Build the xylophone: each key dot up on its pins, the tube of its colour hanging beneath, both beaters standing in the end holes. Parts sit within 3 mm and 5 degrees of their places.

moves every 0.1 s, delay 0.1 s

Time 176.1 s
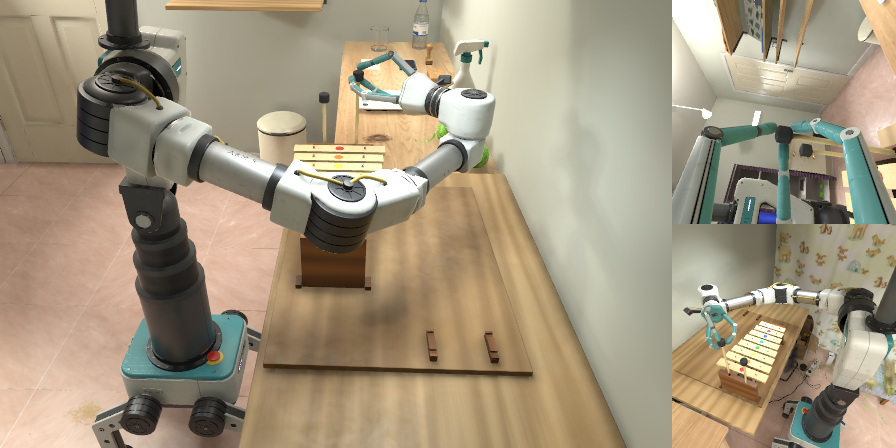C536 R513605533431502572476594475021t500483699i515509699m485508699e502615416

hold
hold
R500497502
R500496502501500500500
R500496501i490493496m507496498
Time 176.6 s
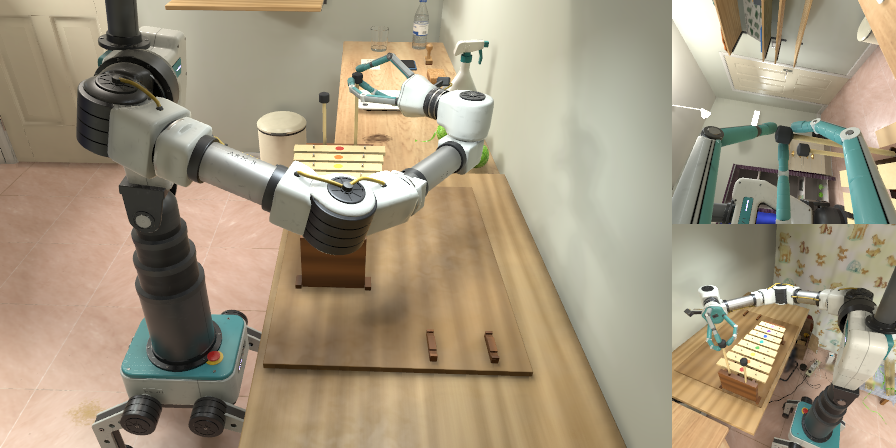C536 R513605533431502572477594475021t500483699i515509699m485508699e502615416

R500497501502500500500
R499499501
R499501502
R498502502
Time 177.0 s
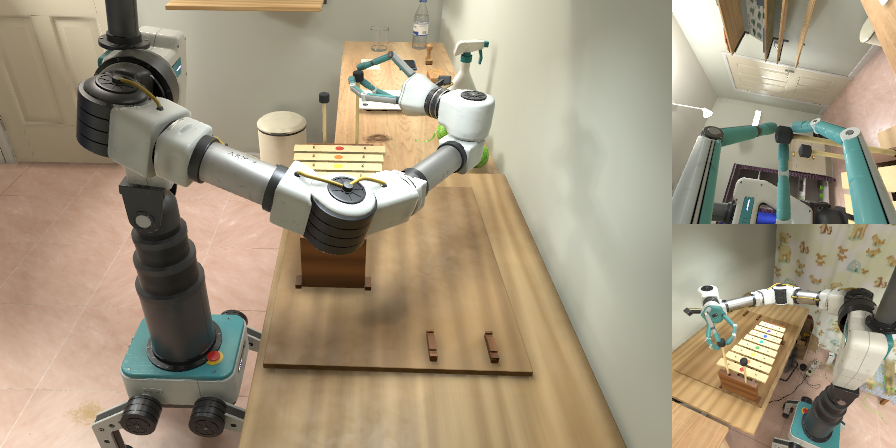C536 R513604533431501572477594477021t500483699i515509699m485508699e502615416

hold
hold
hold
R498500500
R496501500
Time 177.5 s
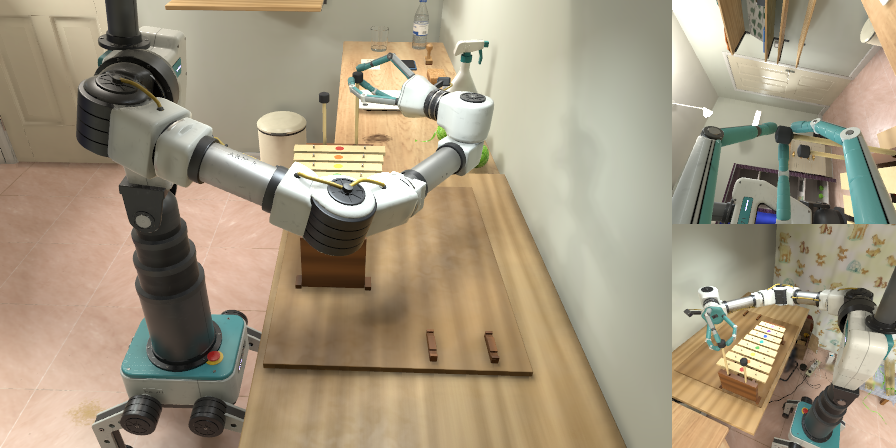C536 R513605533431501572477594477021t500483699i515509699m485508699e502616416

R495502501
R495503502
R496504502
R498504501
